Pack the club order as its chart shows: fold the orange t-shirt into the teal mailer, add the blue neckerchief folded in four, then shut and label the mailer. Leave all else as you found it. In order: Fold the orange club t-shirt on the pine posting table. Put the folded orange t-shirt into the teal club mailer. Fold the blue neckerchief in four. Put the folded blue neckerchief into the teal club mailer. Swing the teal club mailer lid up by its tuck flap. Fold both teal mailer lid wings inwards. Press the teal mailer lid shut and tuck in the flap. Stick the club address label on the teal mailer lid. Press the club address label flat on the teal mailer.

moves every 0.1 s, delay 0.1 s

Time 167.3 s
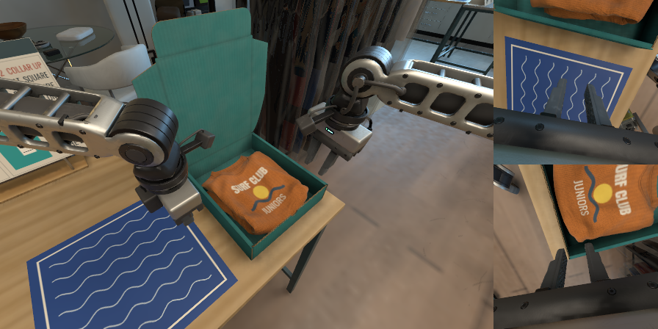C545 R537589337489599507436487576029e599538288 L468594309496599513564513424029e397526296 E505545

R495496501498500497500 L460503500496499499500
R495495501498500497500 L459503500496499499500
R494495500498500497500 L459503500496500500500
R494495500498500496500 L459503501496500500500
R495495501497500496500 L459504501496500499500
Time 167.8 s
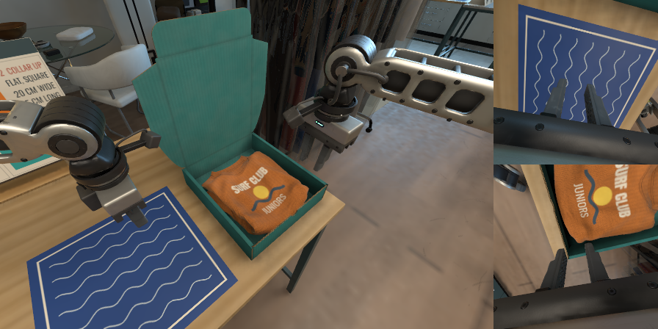C545 R534586337495600503435495576029e594536292 L444596309499600505564505424029e380529276 E505545

R496496501497500497500 L462504500497500499500
R497498500 L477502500498500500500
L493500500
R500500500
hold
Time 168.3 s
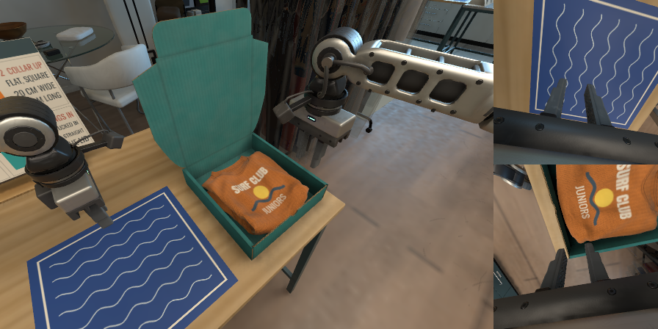C545 R532585338500600500435500576029e590535294 L428597309500600500564500423029e374531264 E505545

R500500499500502500503
R504504491500507500500
R509508483500513500505
R511509479500517500500
R511509479500517500500
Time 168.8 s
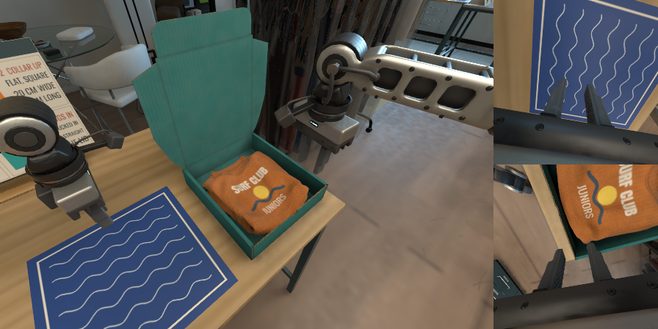C545 R533586335500600500441500581034e593536292 L428597309500600500564500423029e374531264 E505545

R511509480500517500500
R510509480500517500504
R510509479499516500500
R510509479499516500500
R511509480500517499500
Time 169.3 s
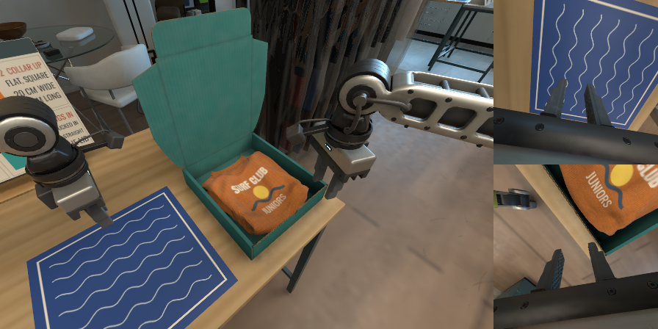C545 R540591322500600500473500596038e602538285 L428597309500600500564500423029e374531264 E505545

R510508481500516499500
R506505488500509500500
R502502496500503500503
hold
hold
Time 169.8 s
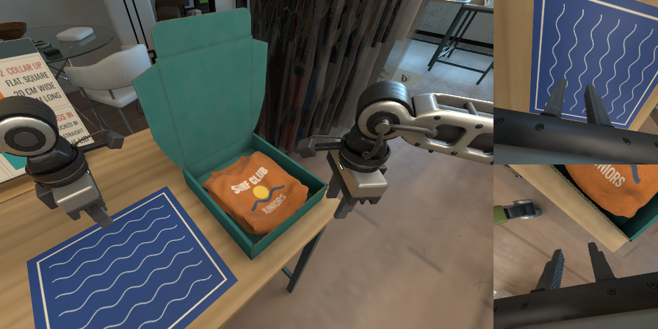C545 R544595315500600500495500600039e607540280 L428597309500600500564500423029e374531264 E505545

hold
hold
B500500503
B500500510
B500500521
R499500500 B500500532
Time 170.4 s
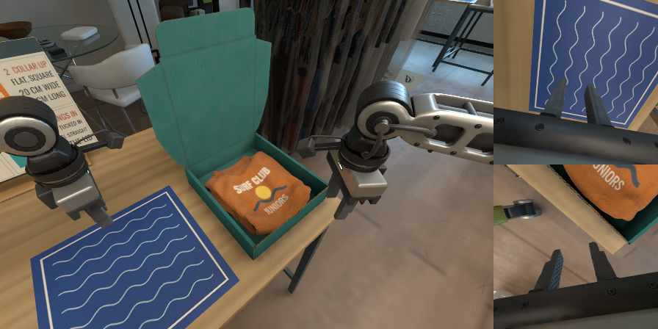C545 R544595315500600500495500600041e608540280 L428597309500600500564500423029e374531265 E505545

B500500543
R499500500 L499500499 B500500552
B500500560
B500500566
B500500571
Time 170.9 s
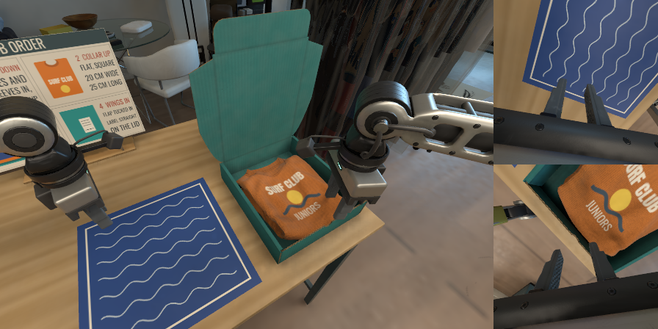C545 R543595315500600500495500600041e609540278 L428597309500600500564500423029e375531267 E505545

R499500501 B500500574
B500500576
R500499500 B500500577
B500500576
B500500572
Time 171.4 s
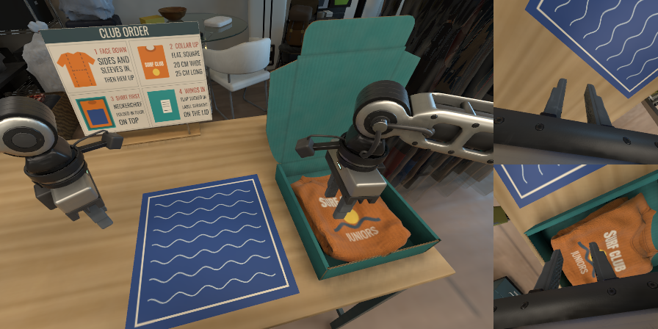C545 R543594315500600500495500600041e609540278 L428597309500600500564500423029e375531267 E505545

B500500567
B500500561
B500500554
B500500545
B500500535
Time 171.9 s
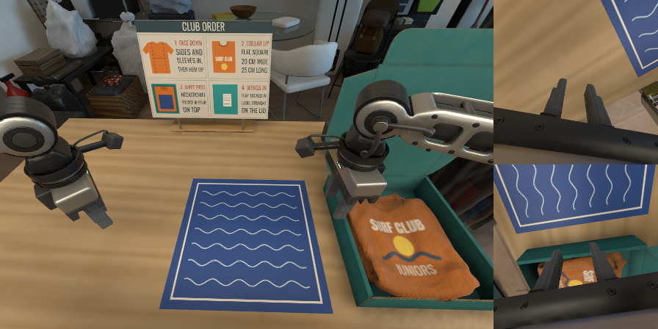C545 R543594315500600500495500600041e607540281 L428597309500600500564500423029e374531263 E505545

R501501500 B500500524
B500500513
R501500499 L501500501
hold
hold
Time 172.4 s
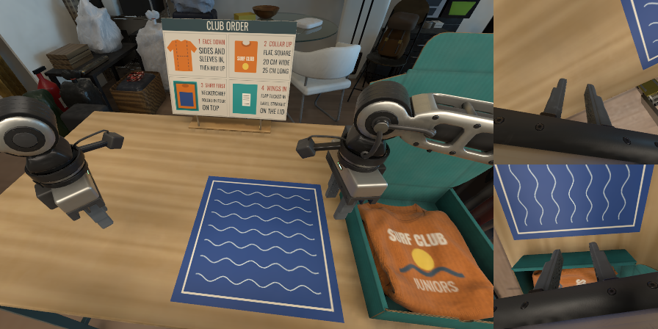C545 R544595315500600500494500600041e607540281 L428597309500600500564500423029e374531264 E505545

hold
E499501
E494512
E485530
E479542
E482537
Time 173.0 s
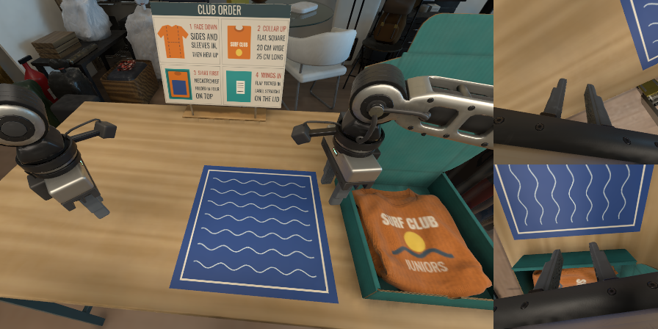C548 R542594316500600500492500600041e606539284 L427596308500600500566500425029e373530261 E504548

hold
hold
hold
hold
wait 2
R499507500500501500500 L512506505500506500503
